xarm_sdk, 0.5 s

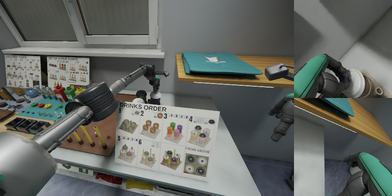R 425 -285 295, 0 0 -100, 89 -46 0, 96, tips 15 -12 123, 21 106 124, 4 106 125, -13 107 122, -28 104 102. L 744 144 155, -2 0 -100, -99 14 2, 3, tips 14 -38 124, 24 -56 125, 6 -57 125, -10 -43 56, -22 -42 51. Base. Camera 123 24 553, 77 23 -59, 27 -96 -2
right.set_servo_cartesian([425.1, -284.7, 295.0, 179.8, 0.0, 62.9])
right.set_gripper_position(850)
right.move_thumb(15.0, -12.0, 123.1)
right.move_index(21.1, 105.6, 124.2)
right.move_middle(4.0, 106.3, 125.3)
right.move_ring(-12.5, 106.7, 121.6)
right.move_little(-28.1, 104.4, 102.2)
left.set_servo_cartesian([744.0, 143.6, 155.2, 178.7, 0.1, -97.9])
left.set_gripper_position(31)
left.move_thumb(14.5, -37.8, 124.4)
left.move_index(23.9, -55.6, 125.1)
left.move_middle(5.9, -56.9, 125.0)
left.move_ring(-10.1, -42.9, 56.0)
left.move_little(-21.9, -41.6, 50.9)
base.move(0.0, 0.0, 0.0)

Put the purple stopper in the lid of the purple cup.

right.set_servo_cartesian([426.1, -284.4, 294.8, 179.9, 0.0, 62.9])
left.set_servo_cartesian([744.0, 145.0, 144.5, 178.5, 0.1, -97.8])
left.set_gripper_position(0)
left.move_thumb(15.4, -48.2, 120.5)
left.move_index(22.0, -49.7, 123.1)
left.move_middle(5.8, -51.4, 123.1)
left.move_ring(-10.3, -43.1, 55.6)
left.move_little(-21.5, -41.5, 50.9)
base.move(0.0, -0.1, 0.0)
